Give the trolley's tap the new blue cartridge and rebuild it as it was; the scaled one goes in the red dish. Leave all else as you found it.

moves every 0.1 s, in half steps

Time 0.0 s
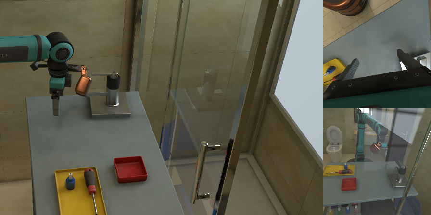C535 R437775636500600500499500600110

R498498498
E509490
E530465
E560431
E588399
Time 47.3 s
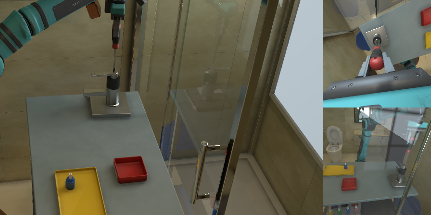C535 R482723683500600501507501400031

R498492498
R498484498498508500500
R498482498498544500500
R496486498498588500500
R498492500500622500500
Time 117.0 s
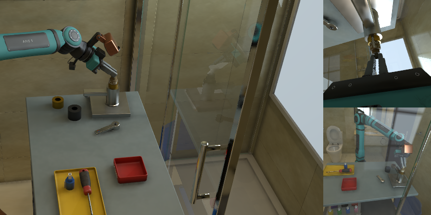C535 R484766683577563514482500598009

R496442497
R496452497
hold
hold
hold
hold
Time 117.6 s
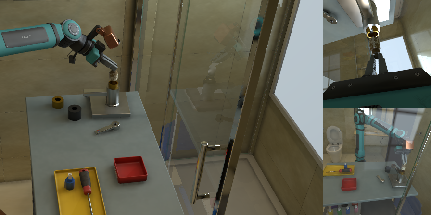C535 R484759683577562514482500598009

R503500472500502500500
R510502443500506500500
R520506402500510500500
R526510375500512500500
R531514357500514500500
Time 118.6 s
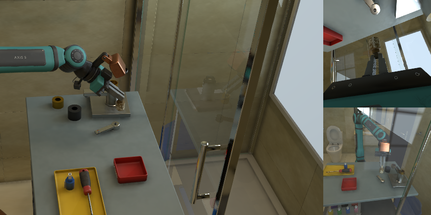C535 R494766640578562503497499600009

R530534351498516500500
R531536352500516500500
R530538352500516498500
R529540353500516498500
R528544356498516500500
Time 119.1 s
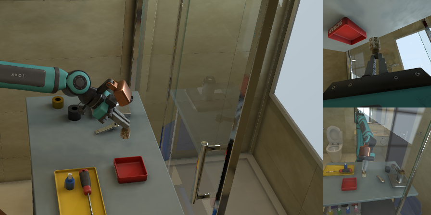C535 R500774609578562494508499600009

R527544361498516500500
R525540383498514500500
R517530409
R509516446500506500500
R504506473
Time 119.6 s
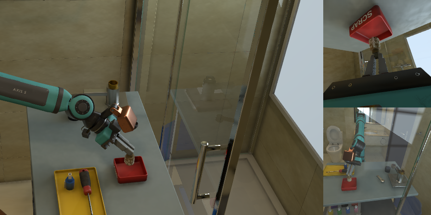C535 R505781587577562488516500599009

hold
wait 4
R498498500
R498498502
hold
hold
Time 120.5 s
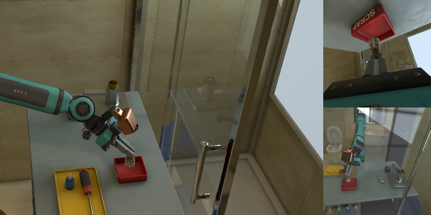C535 R505782586577562487517500599009

R498498500
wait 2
R503516504
R505534507
R505546507
R503544506
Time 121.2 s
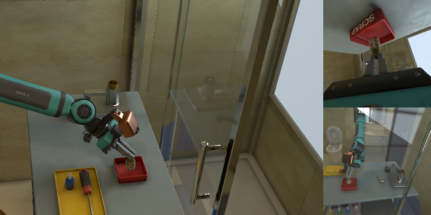C535 R506786587577562487517500599009

R498534502
R496526501
hold
hold
hold
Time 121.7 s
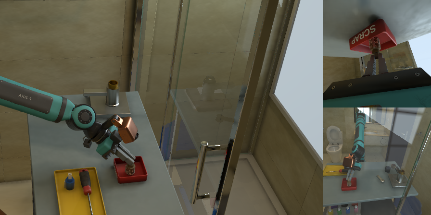C535 R506792587577562487516500599009

hold
R498500500500500500523
hold
hold
hold
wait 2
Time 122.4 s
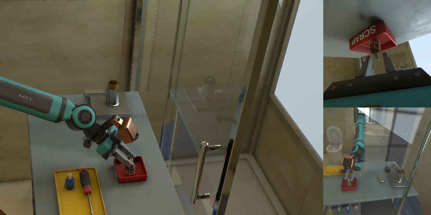C535 R506792588577562487516500599032

R490474500
R475454498500498500500
R442446483500490500500
R411458466500482502500
R392478454501476504500
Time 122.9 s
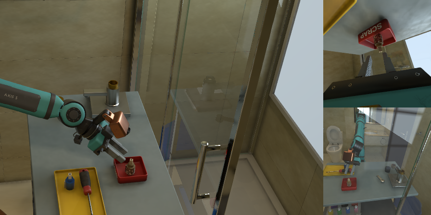C535 R497785584577563492510500599032

R387492449500474504500
R391498449500474504500
R391502447500474504500
R389502447500472504500
R385502447500472504500
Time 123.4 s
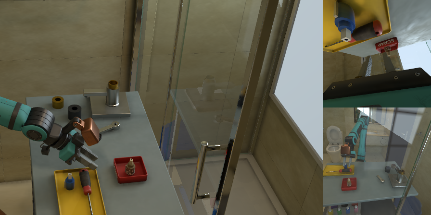C535 R474785573576565507492500600032

R385500447500470504500
R396500453498474504500
R417500462498478502500
R448500476500486502500
R474500488
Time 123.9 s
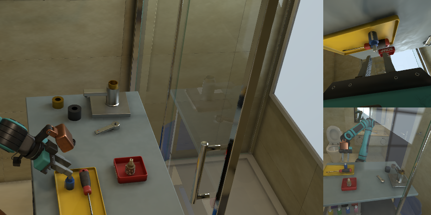C535 R456785565573566518476500597032

hold
hold
hold
R504512499
R508526500
R512534501
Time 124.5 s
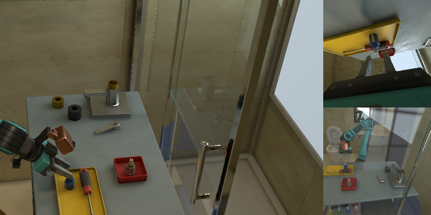C535 R457788565572567518476499597032

R512534503
R508522502
hold
hold
hold
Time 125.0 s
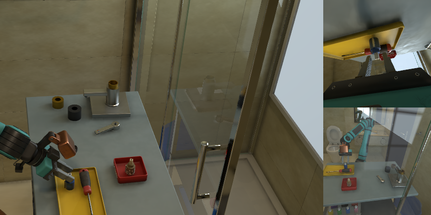C535 R458792565572567518476499597032

R500498500498500500468
hold
hold
hold
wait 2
R499474504
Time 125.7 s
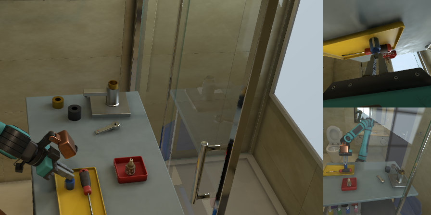C535 R458792565572567518476500597009

R501450513
R509430546
R516426578502502500500
R523432605
R523438615
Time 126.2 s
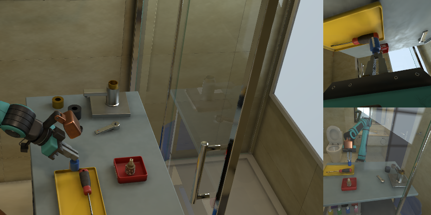C535 R461779578572567517477500597009

R525442621
R526444625500502498500
R527444630
R529444634
R528448640
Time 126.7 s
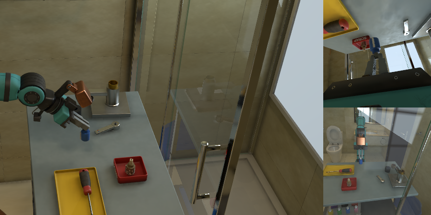C535 R467767604573567516478501598009

R530452644502500500500
R531458646502502500500
R531462648
R531468648
R530474649
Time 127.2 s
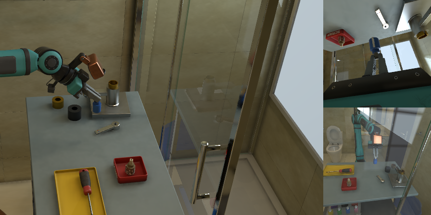C535 R473760633573567515480500598009

R530482649500502498500
R530488649
R531492649
R532494649500502500500
R529496644
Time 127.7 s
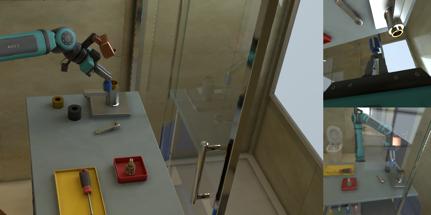C535 R480757664573567514481501598009

R529498636
R522508610
R514522576
R505526540502500498500
R501520514
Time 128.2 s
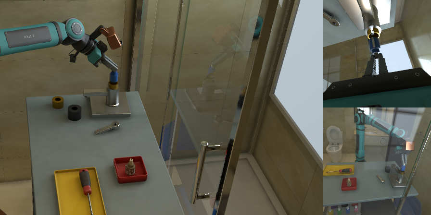C535 R484761683573567513482500598009

hold
hold
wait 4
R497496495
hold
hold
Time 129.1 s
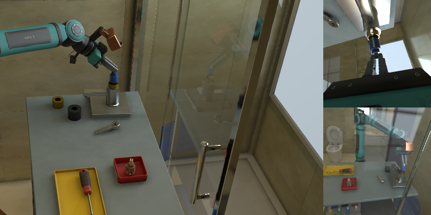C535 R484762683573567514482500598009

hold
R498496498
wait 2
R498498498
R496500499
R496504499
R496506499
R498508498
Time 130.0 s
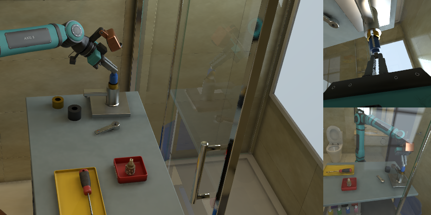C535 R484763683573567514482500598009

R498508498
R498510498
R498510498
R498512498
R498512498
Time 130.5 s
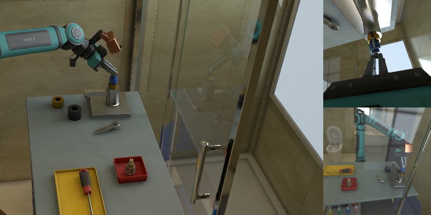C535 R484766683573567514482500598009

R498512498
R498512498
R498510500
hold
hold
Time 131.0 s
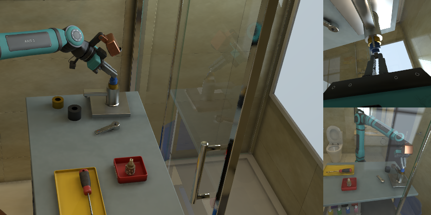C535 R484768683574566514482500598009

R498498498
hold
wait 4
R498498498500500500523
hold
hold
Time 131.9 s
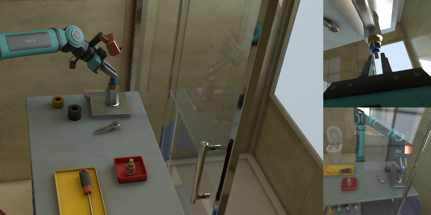C535 R484768683573566514482500598032

hold
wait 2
R488472498500498502500
R476454496499494504500
R450460497495474513500
R425484496491454525500
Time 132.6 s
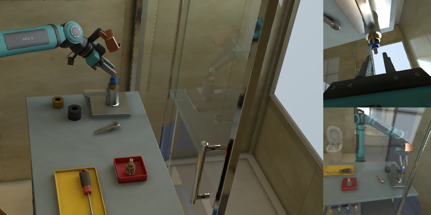C535 R481763683571568516478500598032

R408508498486434534500
R401524497482424538500
R396534496477418540528
R387548493469412540500
R380560489462406539500
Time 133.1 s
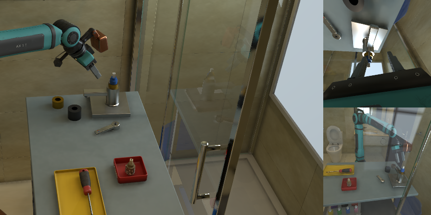C535 R461768682538587533433502574060

R375574483455400535500
R374584480449398529500
R379594475447400521500
R390596475447406514500
R414590479459428509500
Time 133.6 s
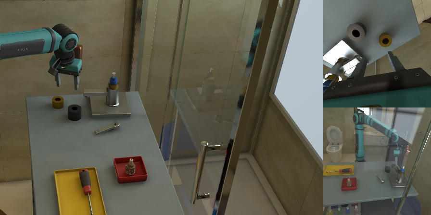C535 R437786679503599513401502512060

R444576485470452506500
R472550490484476502500
R488526493
hold
hold
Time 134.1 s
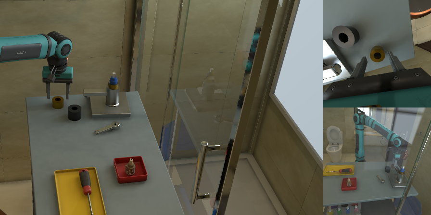C535 R430796677500600500400500490060

hold
R498516500
R498534500
R496546500
R498544500
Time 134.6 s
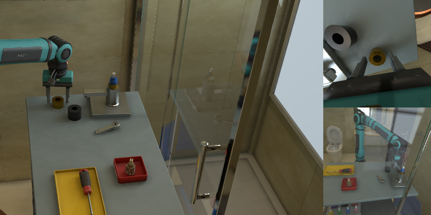C535 R430802677500600500400500490060

R496528498
hold
R498502498
hold
hold
hold
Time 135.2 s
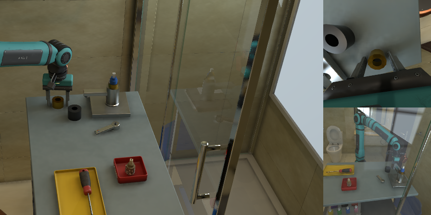C535 R430805677500600500400500490060

R498496498500500500460
R498496498500500500460
R498496498500500500460
R498498498500500500490
R498498500500500500490
R498498500500500500490
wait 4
R498470498
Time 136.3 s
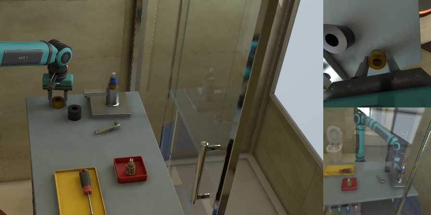C535 R430804677500600500400500490045

R502442498502496500500
R518408500502484500500
R540388502500466500500
R568384506500444500500
R592386508500424500500
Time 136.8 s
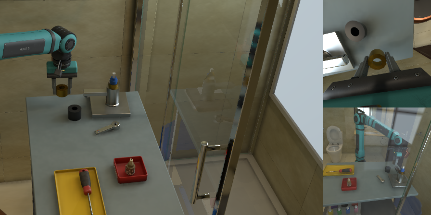C535 R435788678500600500403500475045

R607392510500412500500
R614398510500406500500
R620404511498402499500
R623412512500398497500
R629420512500394497500
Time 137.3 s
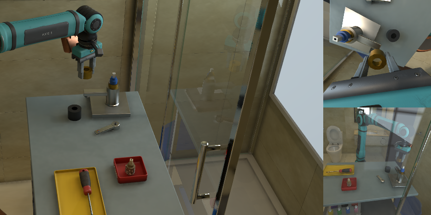C535 R459767680499600500440500420045

R627432512500394500500
R612456510500406500500
R589486507499424498500
R556520503500452498500
R528542501500474498500
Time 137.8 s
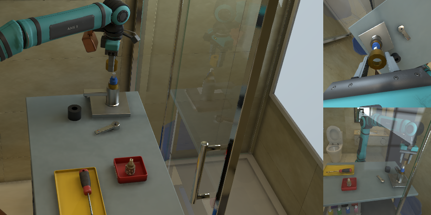C535 R481760683500600500498500400045

R510556500
R500554498
R498536498
hold
hold
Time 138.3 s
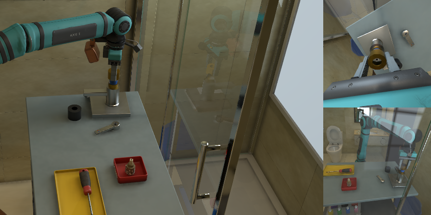C535 R482770683500600500502500400045

hold
hold
R498508498
R498518498
R498524498
R498522498500504500500
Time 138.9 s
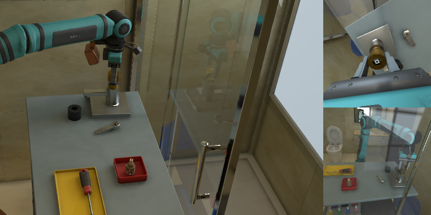C535 R482773683500600500502500400045

R498518498500520500500
R498516498500542500500
R498512498500574500500
R498510498500604500500
R498506498502626500500
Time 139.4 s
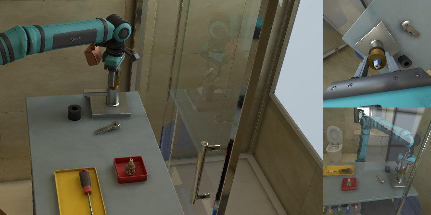C535 R482777683500600500467499406045

R497504499502638499500
R499500498500642500500
R499502499500642500500
R498502499500642500500
R498502499500642500500
